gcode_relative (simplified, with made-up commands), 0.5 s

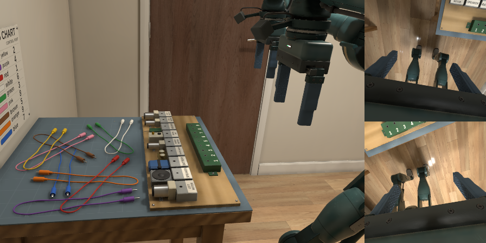R 355 -216 270, 0 0 -100, 0 -100 0, 110. L 402 108 270, 0 0 -100, 0 -100 0, 110. Base. Camera 638 627 444, -7 -92 -37, -100 5 5

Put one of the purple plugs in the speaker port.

M100 (base) 17.8 -31.9 4.4
